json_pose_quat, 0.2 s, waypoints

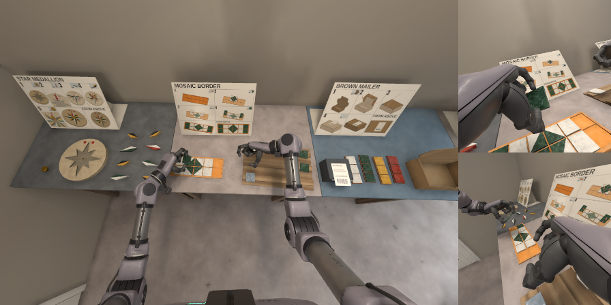R 466 -82 156, -48 57 -67, 74 67 4, 32, tips 16 14 109, 24 78 111, 5 43 74, -11 40 66, -27 38 59. L 486 192 143, 38 -56 -73, -84 12 -54, 26, tips 14 -19 109, 23 -74 110, 5 -45 62, -12 -43 56, -28 -40 51. Base. Head -2 68. Camera 217 -2 881, 37 -1 -93, -3 -100 0
{"right": {"position": [0.466, -0.082, 0.156], "rotation": [0.363, -0.362, -0.839, -0.182], "gripper": 0.032, "thumb": [0.016, 0.014, 0.109], "index": [0.024, 0.078, 0.111], "middle": [0.005, 0.043, 0.074], "ring": [-0.011, 0.040, 0.066], "little": [-0.027, 0.038, 0.059]}, "left": {"position": [0.486, 0.192, 0.143], "rotation": [0.013, 0.551, -0.749, 0.367], "gripper": 0.026, "thumb": [0.014, -0.019, 0.109], "index": [0.023, -0.074, 0.110], "middle": [0.005, -0.045, 0.062], "ring": [-0.012, -0.043, 0.056], "little": [-0.028, -0.040, 0.051]}, "base": [0.000, 0.000, 0.000], "head": [-0.034, 1.187]}

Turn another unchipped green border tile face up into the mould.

{"right": {"position": [0.459, -0.088, 0.142], "rotation": [0.310, -0.324, -0.881, -0.153], "middle": [0.005, 0.043, 0.075], "ring": [-0.012, 0.040, 0.066]}, "left": {"position": [0.484, 0.218, 0.126], "rotation": [0.009, 0.596, -0.748, 0.292], "gripper": 0.011, "thumb": [0.016, -0.030, 0.106], "index": [0.022, -0.063, 0.106], "little": [-0.028, -0.041, 0.051]}}
